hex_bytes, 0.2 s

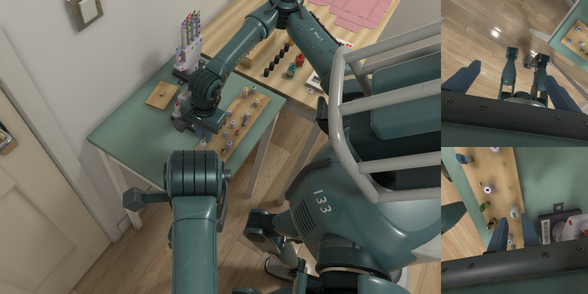R -5 791 545, 0 100 1, -85 -1 52, 23. L -11 567 189, 0 100 0, 25 0 97, 110. Base. Camera 877, 5 84 54, 100 -5 0

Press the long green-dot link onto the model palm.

800800800800800800CAA800800800800800800000800800800
